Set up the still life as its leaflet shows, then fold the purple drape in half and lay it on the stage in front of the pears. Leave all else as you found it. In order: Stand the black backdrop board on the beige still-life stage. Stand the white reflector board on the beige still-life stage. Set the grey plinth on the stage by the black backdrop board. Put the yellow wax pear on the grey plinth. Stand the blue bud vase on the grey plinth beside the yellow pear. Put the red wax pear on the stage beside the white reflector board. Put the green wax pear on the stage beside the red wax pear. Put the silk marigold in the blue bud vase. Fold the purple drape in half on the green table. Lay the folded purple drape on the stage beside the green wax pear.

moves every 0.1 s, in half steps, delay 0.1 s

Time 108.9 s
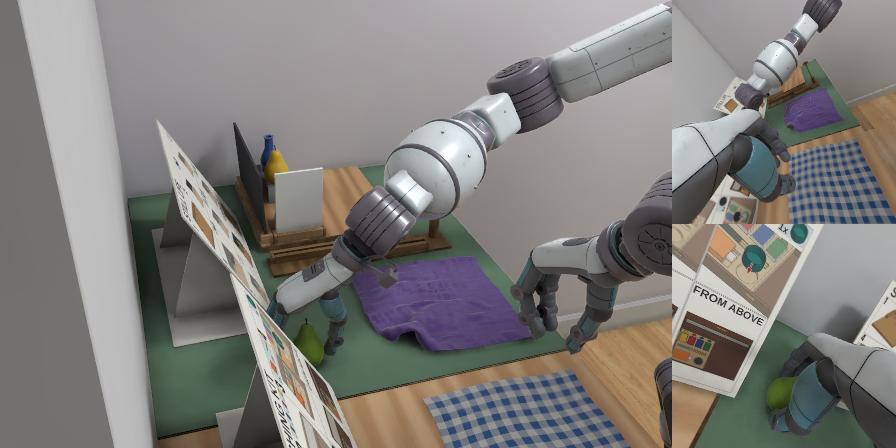C531 R490695473500600499401500490049t522522653i530592655m505591654e588619565 L571644424500600500556500417023t522464654i530420655m506420654e667563330

Rt500507499i500495499m500497499
Rt500507499i500494499m500496499
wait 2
R508482507
R519466519
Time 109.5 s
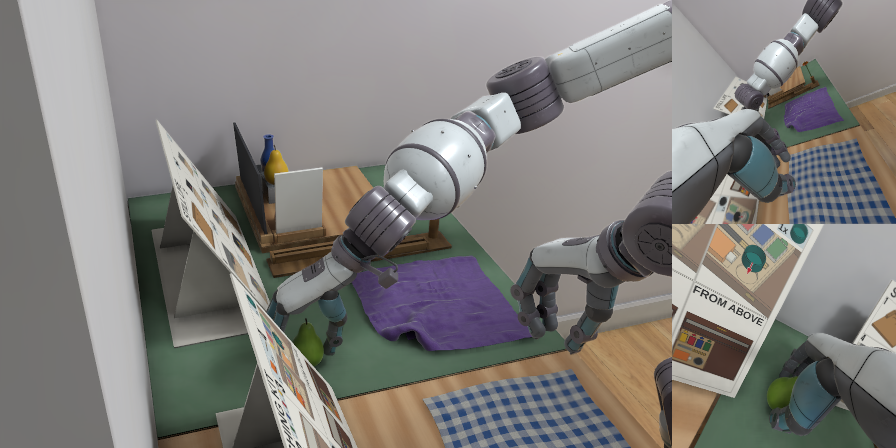C531 R490694474500600500401500490048t521522653i530592654m505590654e589619566 L571644424500600500556500417023t522464654i530420655m506420654e667563330

R534464542500498500500e505490570
R555474561e516496593
R565482574500498500500e528502603
R569488575e534504603
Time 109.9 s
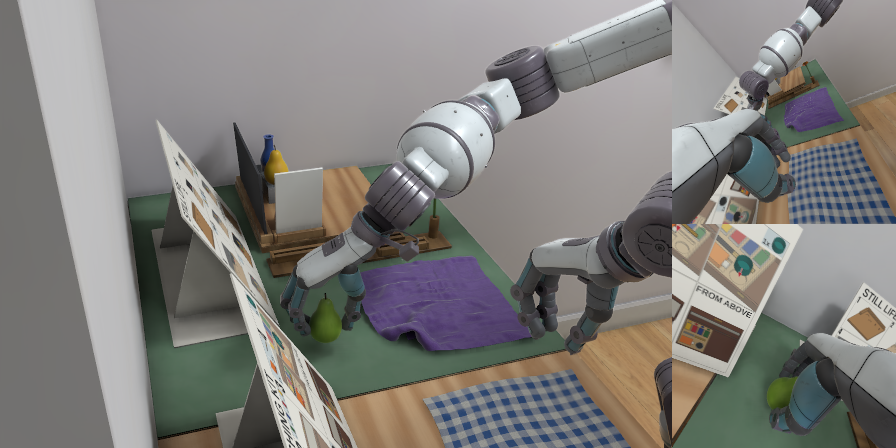C531 R499688484499600500401499489048t521522653i530592654m505590654e590618579 L571644424500600500556500417023t522464654i530420655m506420654e667563330

R571492576501498498500e537502600
R569492577e541498595
R560492582501496498500e544492594
R551494590e546488592
